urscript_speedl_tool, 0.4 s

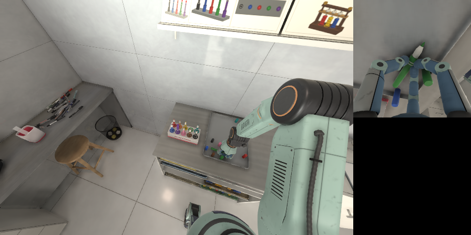R 311 765 286, 0 100 0, -44 0 -90, 8, tips 0 -15 146, 6 9 143, -6 9 143. Base. Camera 787, 0 79 61, 100 0 0

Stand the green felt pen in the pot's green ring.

speedl(in_tool([-0.140, -0.036, -0.182, 0.21, -0.12, -0.08]), a=5)
rq_move(255)
set_thumb([0.000, 0.000, 0.000])
set_index([0.000, 0.000, 0.000])
set_middle([0.000, 0.000, 0.000])
set_base([0.000, 0.000, 0.000])
